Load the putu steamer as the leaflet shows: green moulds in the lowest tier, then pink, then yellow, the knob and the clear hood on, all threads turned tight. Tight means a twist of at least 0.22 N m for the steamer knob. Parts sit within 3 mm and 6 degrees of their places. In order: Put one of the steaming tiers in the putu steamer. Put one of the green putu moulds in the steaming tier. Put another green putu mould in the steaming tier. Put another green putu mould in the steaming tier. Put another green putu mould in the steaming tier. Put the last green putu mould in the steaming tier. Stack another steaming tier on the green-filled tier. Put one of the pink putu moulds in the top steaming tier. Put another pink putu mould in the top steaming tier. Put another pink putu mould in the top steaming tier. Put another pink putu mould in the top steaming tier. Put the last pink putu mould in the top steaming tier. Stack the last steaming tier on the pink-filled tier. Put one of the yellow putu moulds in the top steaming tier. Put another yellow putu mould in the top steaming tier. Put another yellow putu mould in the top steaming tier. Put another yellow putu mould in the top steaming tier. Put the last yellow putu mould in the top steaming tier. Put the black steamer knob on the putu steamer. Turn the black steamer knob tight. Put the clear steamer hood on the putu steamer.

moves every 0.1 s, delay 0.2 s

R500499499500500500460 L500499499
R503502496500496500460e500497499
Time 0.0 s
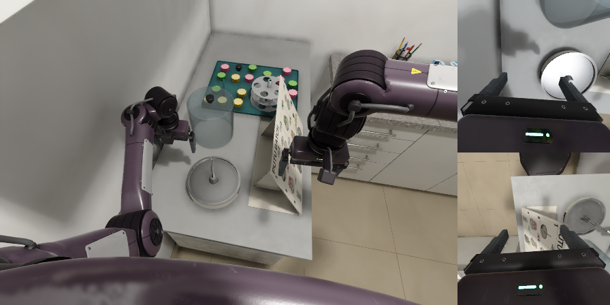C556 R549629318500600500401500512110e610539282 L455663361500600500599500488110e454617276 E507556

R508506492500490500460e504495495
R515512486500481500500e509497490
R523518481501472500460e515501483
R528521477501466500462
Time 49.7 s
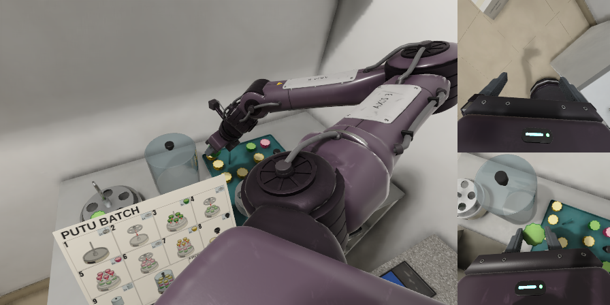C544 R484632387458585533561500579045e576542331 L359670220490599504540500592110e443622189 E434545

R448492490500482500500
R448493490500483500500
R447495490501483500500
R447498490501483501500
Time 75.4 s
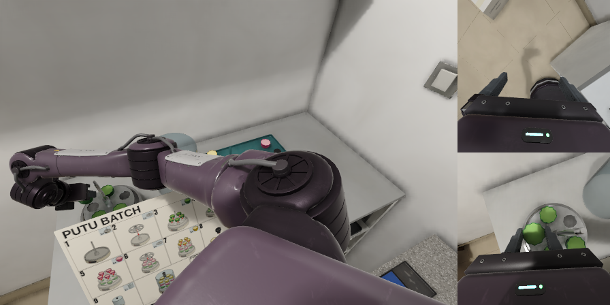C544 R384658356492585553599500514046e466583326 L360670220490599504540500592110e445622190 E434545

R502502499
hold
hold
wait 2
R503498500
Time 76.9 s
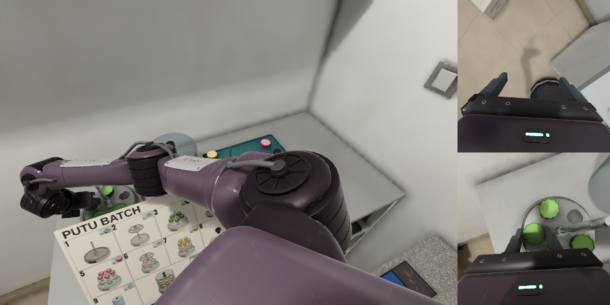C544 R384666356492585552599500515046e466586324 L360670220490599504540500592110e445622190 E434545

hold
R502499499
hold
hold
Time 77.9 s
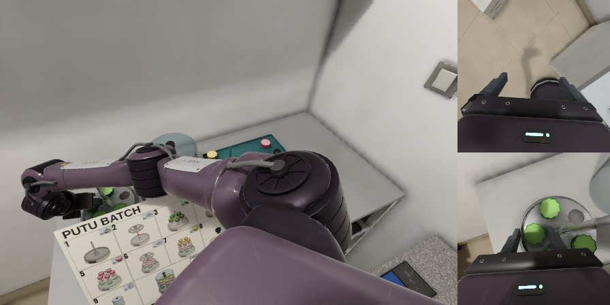C544 R384665356492584553599500516057e466586324 L360670220490599504540500592110e445622190 E434545

R496453524504497501500
R501456530505497500500
R511461533505497501500
R521466534504497501500
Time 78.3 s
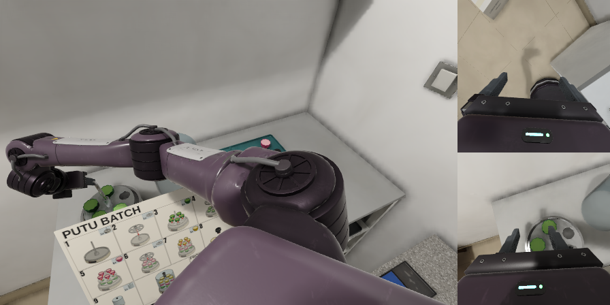C544 R382649363489582556598501518061e467580329 L360670220490599504540500592110e445622190 E434545

R531473535503498501500
R537479532503498501500
R543485529503498500500
R545489527502499500500
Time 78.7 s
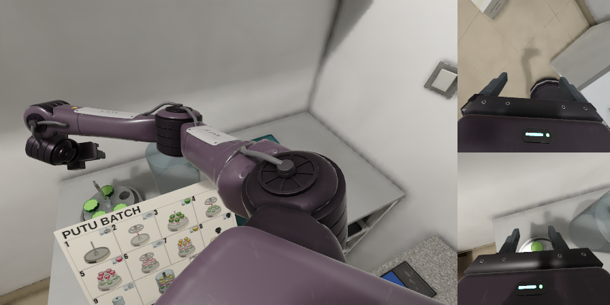C544 R392632380485577561597501523061e477575340 L360670220490599504540500592110e445622190 E434545

R546492525501499500500
R547493524501499500500
R548495522
R549496521500499500500
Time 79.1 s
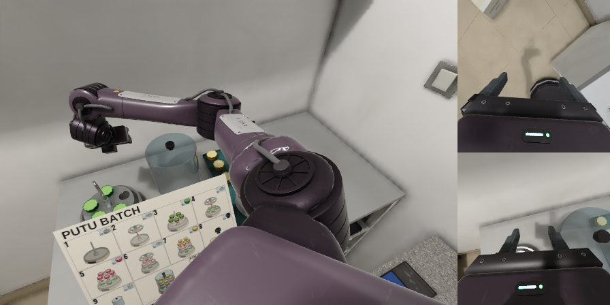C544 R412628392483576563597500526061e497573351 L360670220490599504540500592110e445622190 E434545

R549497520
R550497519499500500500
R550498517
R550500516499500499500
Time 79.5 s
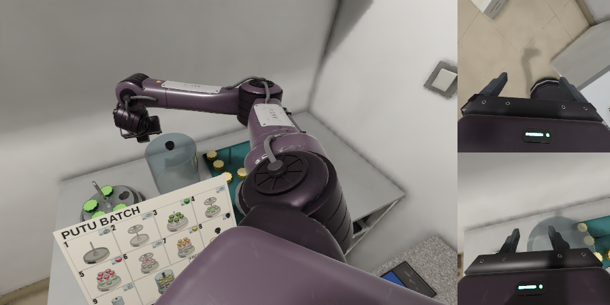C544 R433627402482576563596500527061e519569356 L360670220490599504540500592110e444622190 E434545

R551501515499500499500
R551500513498501500500
R552501512498501500500
R553502511498500499500
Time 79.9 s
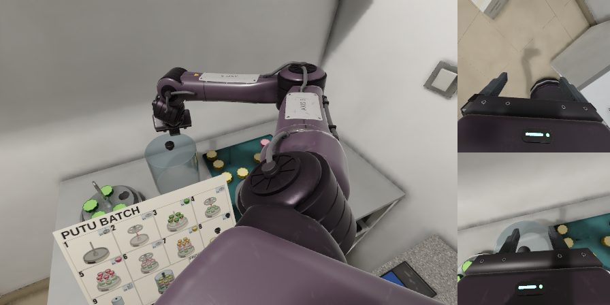C544 R453627409483576562596500526061e539560355 L359670220490599504540500592110e444622189 E434545

R553503509498500499500
R553503508498501500500e527478484
R553504507498501500500
R552505505498501499500
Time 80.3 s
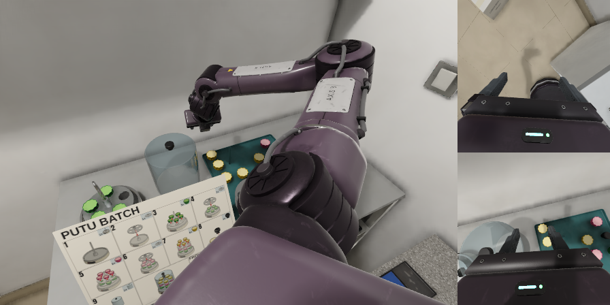C544 R479629415484579560597500525061e554547349 L359670220490599504540500592110e444622189 E434545

R553506503497501499500
R553506503497501500500
R554508501498501500500
R553510500498501499500e512490486
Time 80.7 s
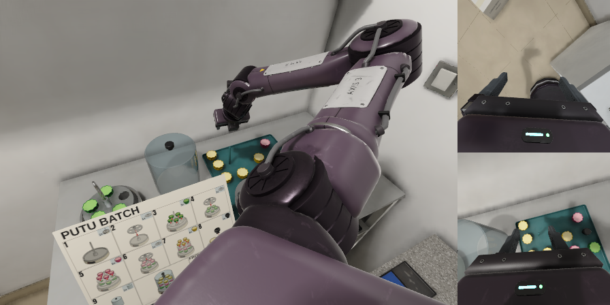C544 R502632418486581557597500524061e564537341 L359670220490599504540500592110e444622189 E434545

R552513499498501499500
R551515499
R551517498499501500500
R549520498498501500500
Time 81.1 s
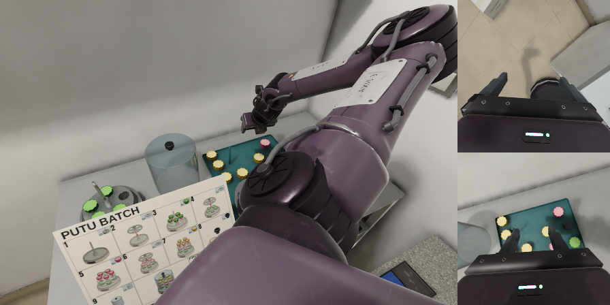C544 R526637419487583554597500522061e569532334 L359670220490599504540500592110e443622189 E434545

R547525498498501499500
R545529498e500513506
R541533499500501500500
R536536499
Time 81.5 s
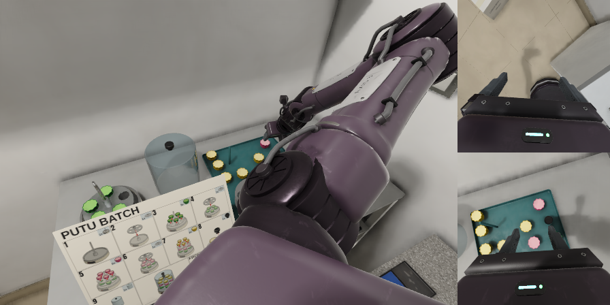C544 R547648418489585552598500521061e570531334 L359670220490599504540500592110e443622189 E434545

R530540499500501500500
R523541499
R512532500
R504521499
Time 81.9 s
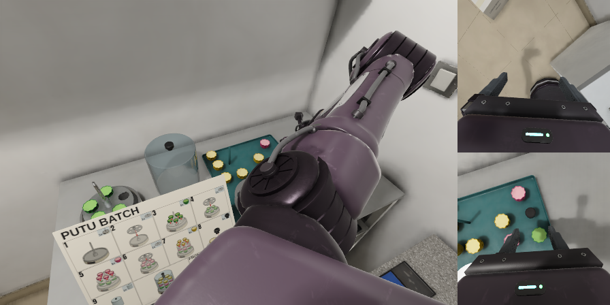C544 R562666419489585552598501520061e567541339 L359670220490599504540500592110e443622189 E434545

R501510498
R501502498
hold
hold
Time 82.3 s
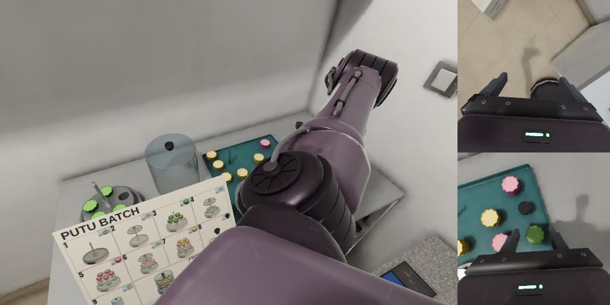C544 R564674419489585552598500520061e561550345 L359670219490599504540500592110e443622189 E434545

hold
hold
R499499499
R498499498
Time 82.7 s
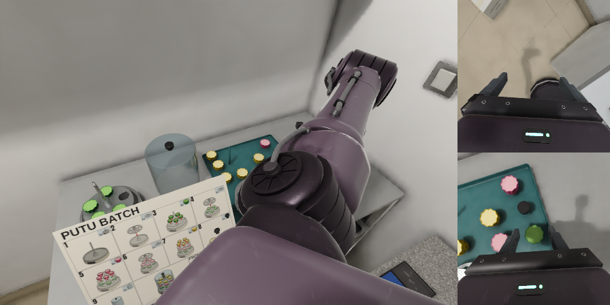C544 R564674419489585552598500520061e561550345 L359670220490599504540500592110e443622189 E434545

R499499498
hold
hold
hold
R501506499e487507508
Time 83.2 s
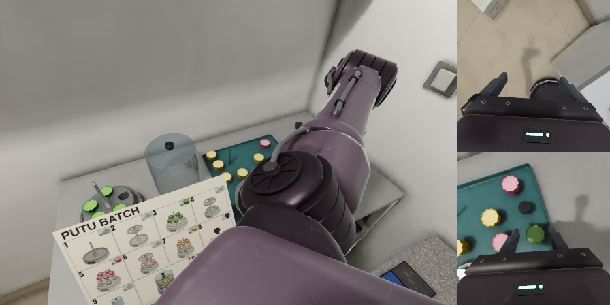C544 R564674419489585552598500520061e561550345 L359670220490599504540500592110e443622189 E434545

R501514499e479514514
R500517499e479518512
R500513500
R501507498
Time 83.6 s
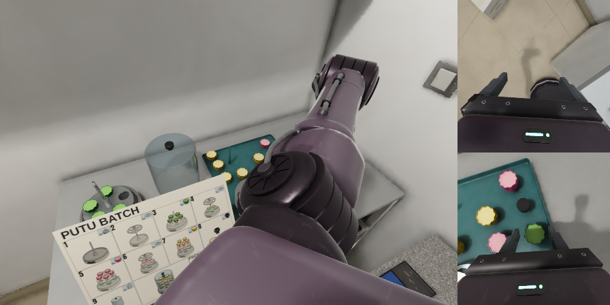C544 R564679419489585552598500520061e556553348 L359670220490599504540500592110e443622189 E434545

R501501498
hold
R501499499500500500480
R500499499
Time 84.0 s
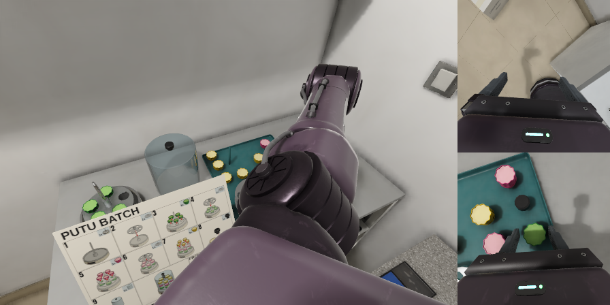C544 R564682419489585552598500520061e552557350 L359670219490599504540500592110e443622189 E434545

hold
hold
hold
hold
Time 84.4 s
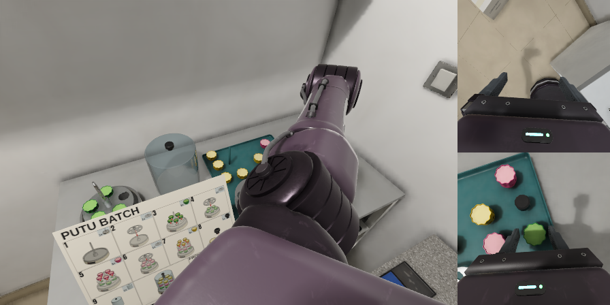C544 R564682419489585552598500520055e552557350 L359670220490599504540500592110e443622189 E434545

R501497499
R501489498
R499478498500500500494e514479493 Le499500500
R492466496e520468487
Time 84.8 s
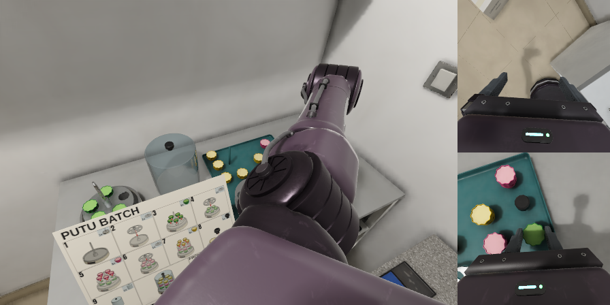C544 R564681419489585552598500520046e552557350 L359670219490599504540500592110e443622189 E434545

R483457494500500500500
R470457493
R462461491
R457467489500499500500
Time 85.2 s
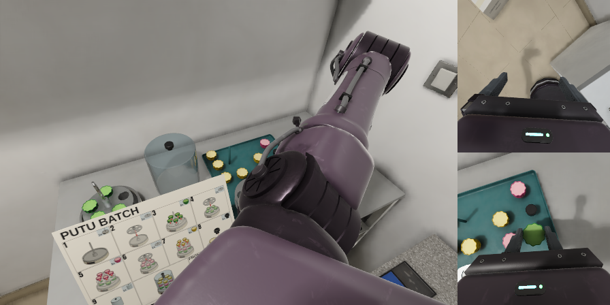C544 R558665417490585552598500519046e561542344 L359670219490599504540500592110e443622189 E434545

R455472488500498500500
R454475486500497500500
R454476485500496500500
R453478484500495501500
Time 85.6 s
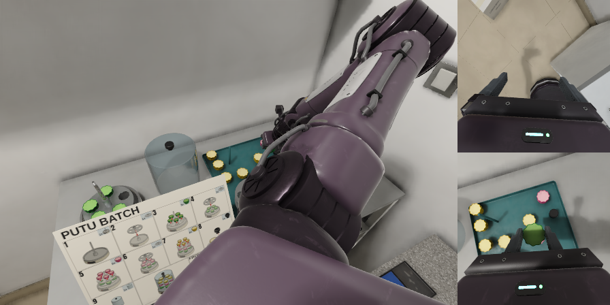C544 R539651413489585552598500522046e566531337 L359670220490599504540500592110e443622189 E434545

R452480484500494501500e502499498
R451481484500493500500
R450482483500492500500
R450483481500491500500
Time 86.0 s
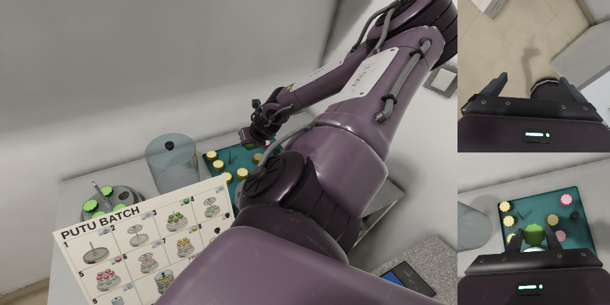C544 R517642406484585551595500530046e567527335 L359670220490599504540500592110e443622189 E434545

R450484481500491500500
R450485481500490500500
R450486481500490501500
R450487481500490501500
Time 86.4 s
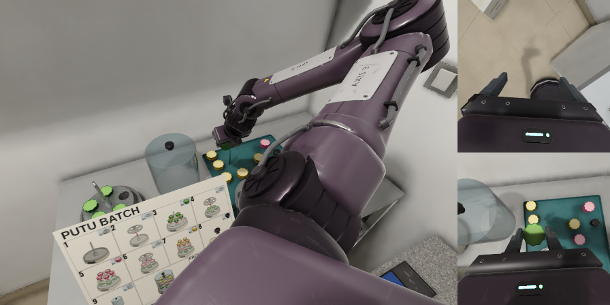C544 R495635398478585548590500543046e565529337 L359670220490599504540500592110e444622189 E434545

R449488481500490500500
R449489481500490500500
R449491480500490500500
R449493480500490500500
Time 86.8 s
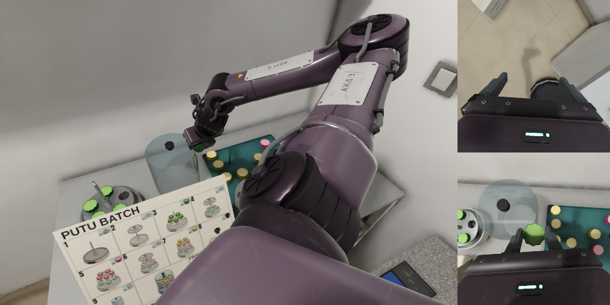C544 R471630390470585544582500557046e560536344 L359670220490599504540500592110e444622189 E434545

R449495480500491500500
R449498480500491500500
R450502480501491500500
R450507480501492501500
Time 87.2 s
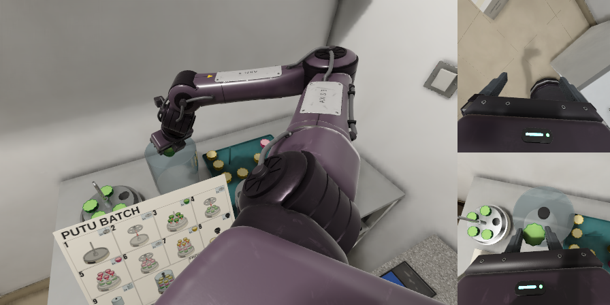C544 R448627382464585539573500568046e549551352 L359670220490599504540500592110e444622189 E434545

R451512480500493501500e457532505
R454519482500494500500
R458526484501494500500
R464535486500495501500
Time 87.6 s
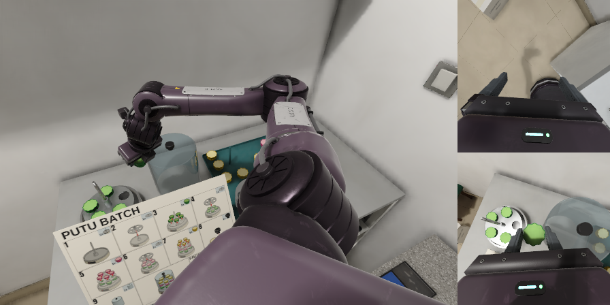C544 R426632373459585534564500577046e532567356 L359670220490599504540500592110e444622189 E434545

R469540488500497501500
R476544491500498500500
R483544493
R492535496501499501500
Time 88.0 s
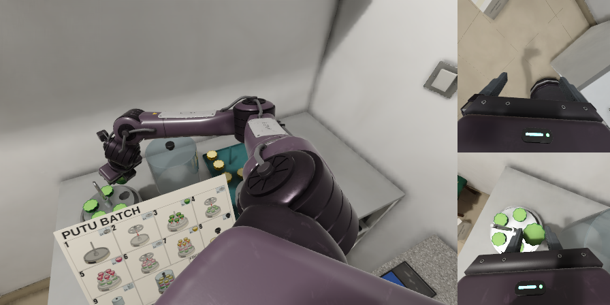C544 R411646368457585531559500580046e517578354 L360670220490599504540500592110e445622189 E434545

R499524498
R502512500
hold
hold
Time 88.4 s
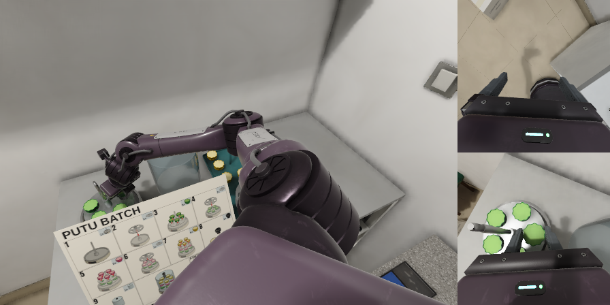C544 R406663367457585531558500581046e512585351 L360670220490599504540500592110e445622189 E434545

hold
R502504498
R502509498500501500500
R502511499
